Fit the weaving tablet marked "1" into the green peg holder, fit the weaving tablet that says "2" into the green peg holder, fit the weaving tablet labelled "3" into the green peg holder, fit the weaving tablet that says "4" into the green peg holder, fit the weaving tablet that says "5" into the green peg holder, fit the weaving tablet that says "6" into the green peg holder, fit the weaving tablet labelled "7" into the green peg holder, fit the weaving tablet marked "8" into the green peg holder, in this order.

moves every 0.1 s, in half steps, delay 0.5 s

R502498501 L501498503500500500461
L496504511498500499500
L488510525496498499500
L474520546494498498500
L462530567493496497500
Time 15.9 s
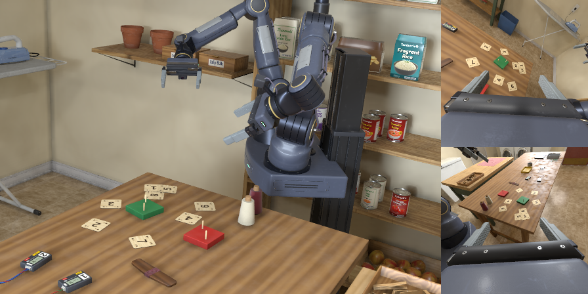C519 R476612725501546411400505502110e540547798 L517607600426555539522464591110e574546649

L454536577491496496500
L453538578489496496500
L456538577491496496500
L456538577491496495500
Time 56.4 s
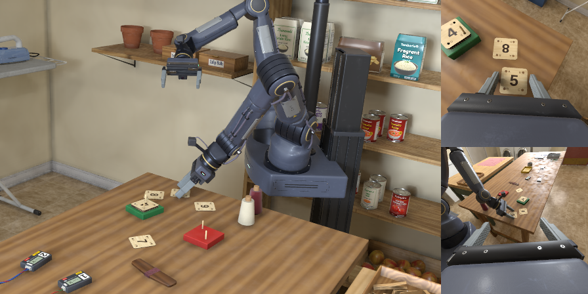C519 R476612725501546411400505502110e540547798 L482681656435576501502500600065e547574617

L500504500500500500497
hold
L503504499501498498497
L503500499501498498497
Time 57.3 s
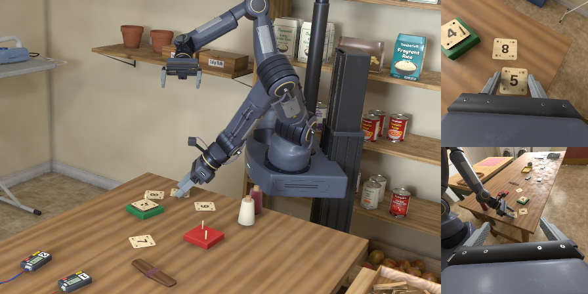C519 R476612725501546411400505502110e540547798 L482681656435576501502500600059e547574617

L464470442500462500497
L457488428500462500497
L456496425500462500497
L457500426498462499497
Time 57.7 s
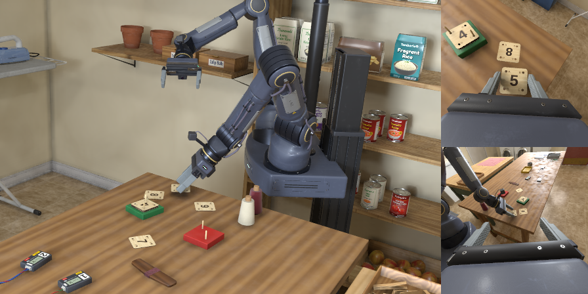C519 R476612725501546411400505502110e540547798 L482674655436576494490500600059e549566623

L459500427498462499497e469524486
L457500426500462500497
L462502432499464502497
L469504447499472502497
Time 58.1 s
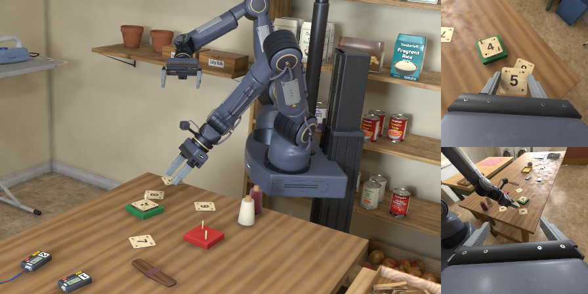C519 R476612725501546411400505502110e540547798 L475666644440576476463500593059e550560630

L481504465500482500497
L493504485498492499497
L499504497497498501497
hold
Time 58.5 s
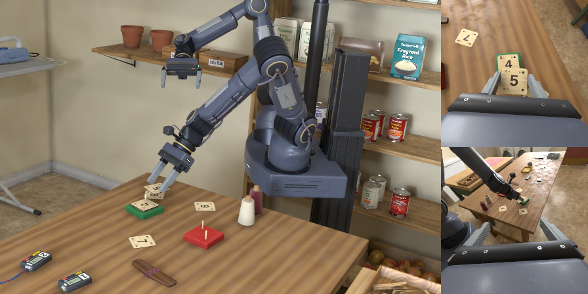C519 R476612725501546411400505502110e541547799 L465667628450577460438500578059e543565628

hold
hold
L497498497
L493500495
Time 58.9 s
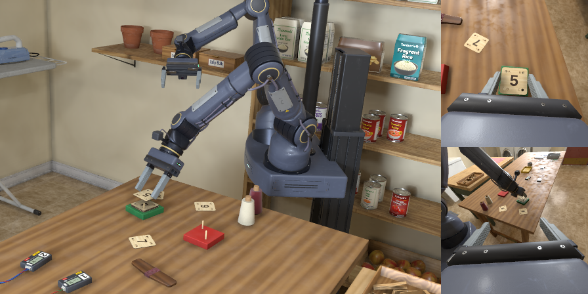C519 R476612725501546411400505502110e541547799 L460668619457577453426500568059e538569626

L495502496
L498502499
L502506501
L502508501500500500497
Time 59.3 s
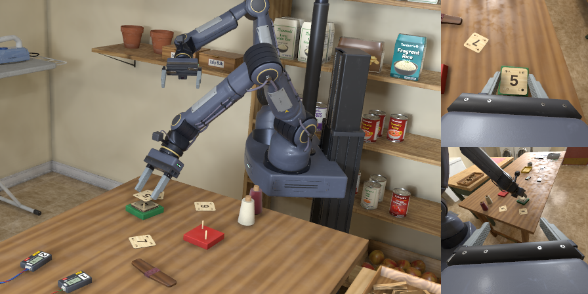C519 R476612725501546411400505502110e541547799 L460669619456576452427500568059e538569626

L502510501500500500497
L502510501500500500497
L502516501500500500497
L502518501500500500511
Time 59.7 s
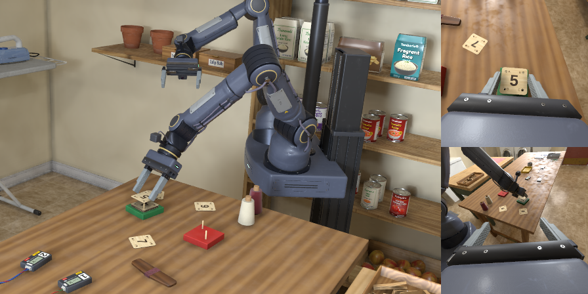C519 R476612725501546411400505502110e541547799 L459669618456576452427500568059e537570626

L502514501
hold
hold
hold
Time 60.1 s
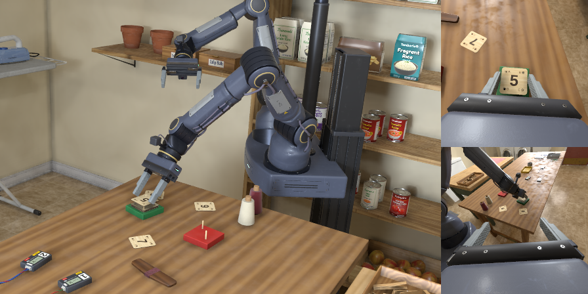C519 R476612725501546411400505502110e541547799 L459672618456576452427500568059e536571625

hold
hold
hold
L501478503500508500500
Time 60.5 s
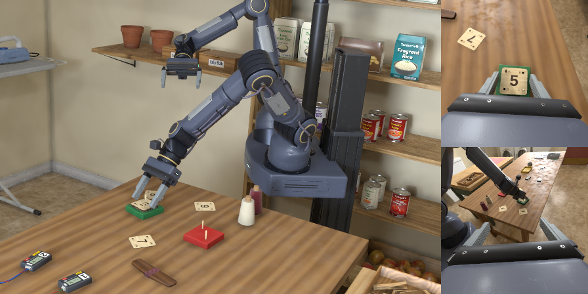C519 R476612725501546411400505502110e541547799 L459675618456576452427500568070e534573625

L507458505500516500500
L534448513502526501500
L562450523502534501500
L582466531500538500500
L592492535500538500500
L596512534500538500500
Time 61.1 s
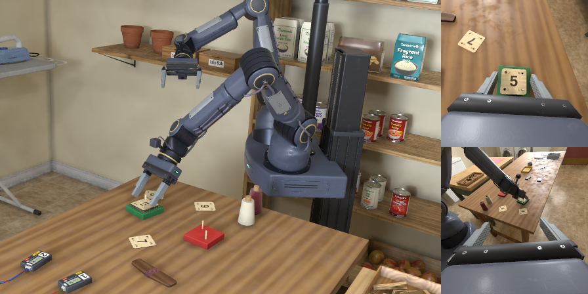C519 R476612725501546411400505502110e541547799 L459672618454576454429500571070e535572625

L598522535500538500500
L593530535501536498500
L586536533501536498500
L561532525500528500500
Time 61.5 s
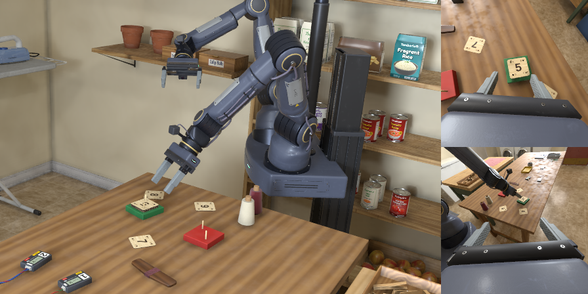C519 R476612725501546411400505501110e541547799 L473663624444576467449500586070e552560630

L532522512502516501500
L513512505
L506502502500502500500
hold
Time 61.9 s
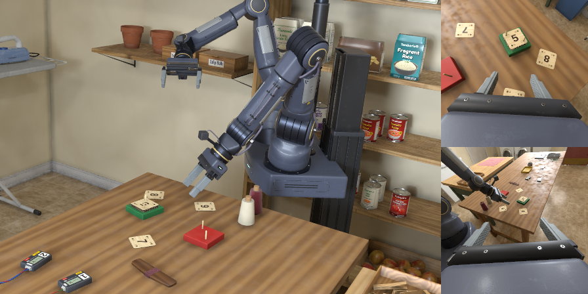C519 R476612725501546411400505502110e540547798 L493669631438577484475500597070e567556630

hold
L502512501e497518480
L502524501
L502528501
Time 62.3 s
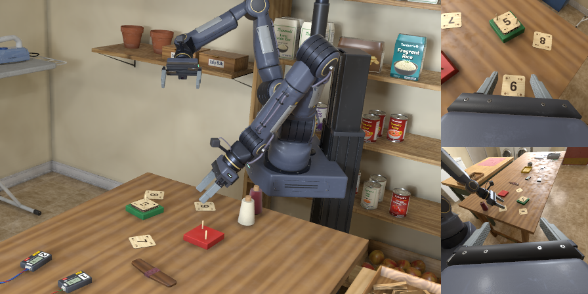C519 R476612725501546411400505502110e540547798 L499673634436577491486499599070e573561624

L502524501
L502520501
L502514501498500499497
L502508501
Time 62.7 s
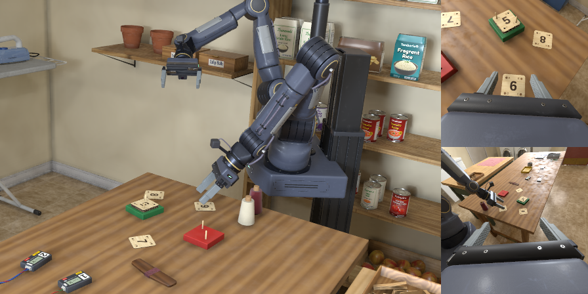C519 R476612725501546411400505502110e540547798 L500675634436577492486500599070e573562623

L501504503
L501502503499500502497
L502502501500500500497
L503502499500500500497
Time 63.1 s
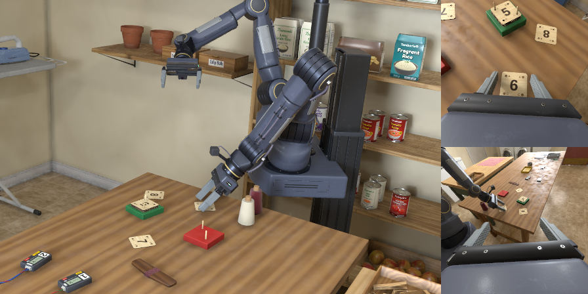C519 R476612725501546411400505502110e540547798 L499680634436577491486500599070e571568616

hold
L502502501500500500497
hold
L502502501501500498497
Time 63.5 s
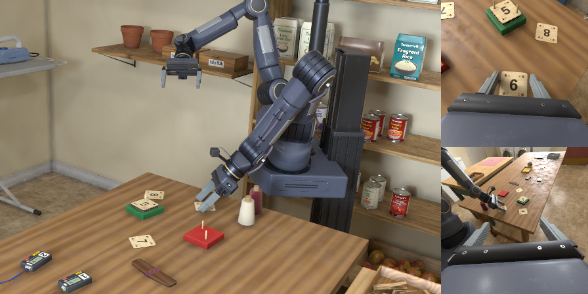C519 R476612725501546411400505502110e540547798 L500681634436576491486500599067e571570615

hold
L502502501500500500497
hold
L502502501500500500497
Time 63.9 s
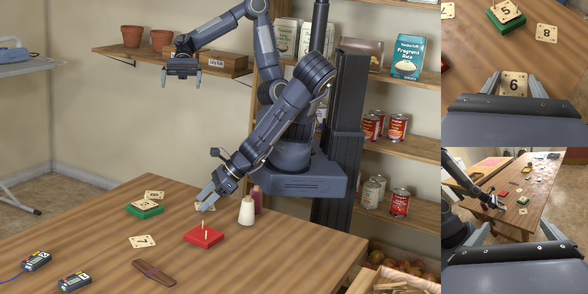C519 R476612725501546411400505502110e540547798 L500681634436576491486500599062e571570615

L500500500501498498497
L496484499501492498497
L489466496500486500497
L466452487500476500497
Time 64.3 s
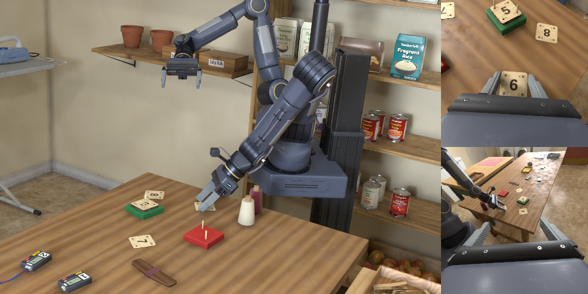C519 R476612725501546411400505502110e540547798 L500681634436576491486500599059e571570615

L441448475500466500497
L424456469500464500497
L418468467500464500497
L416478468500462500497
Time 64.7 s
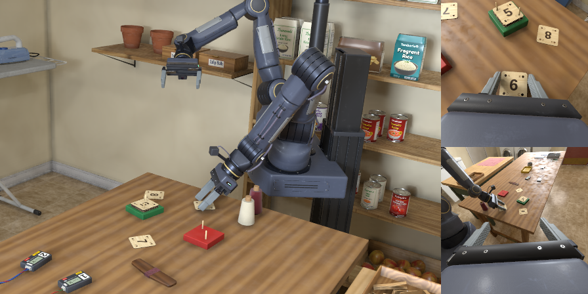C519 R476612725501546411400505502110e540547798 L499679633437577489482500598059e570568616

L414486467500462500497
L413494465498462499497e427538485
L420500468498464499497
L438502477500472500497
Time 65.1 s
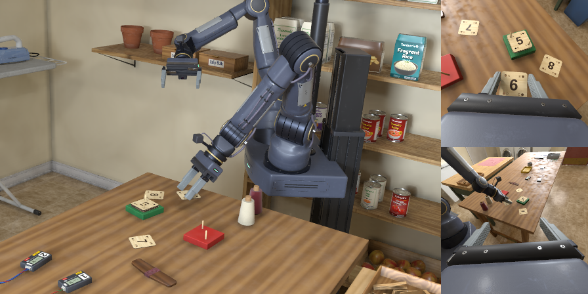C519 R476612725501546411400505502110e540547798 L485669627441577474459500591059e562559627

L458502486499482502497
L481502493499490502500
L496504499499496502497
L503502499499500502497
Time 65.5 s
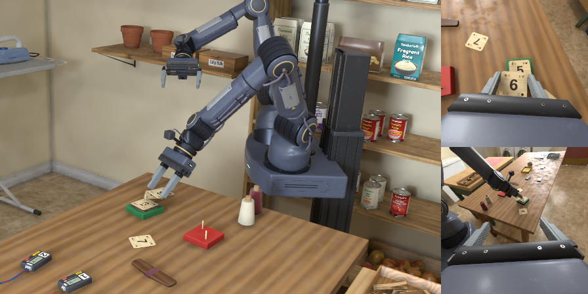C519 R476612725501546411400505502110e541547799 L466667620451577458435500576059e547564627

L503500499500500500497
L502498501500500500497
L501498503500500500497
L501500503500500500497
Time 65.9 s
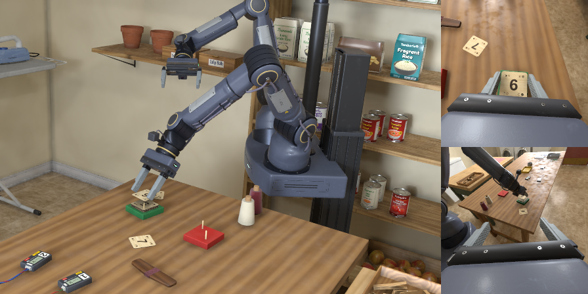C519 R476612725501546411400505502110e541547799 L458668617457577453426500568059e537570625

L500502500500502500497
L499504497500502500497
L499508497500500500497
L500510500500500500497
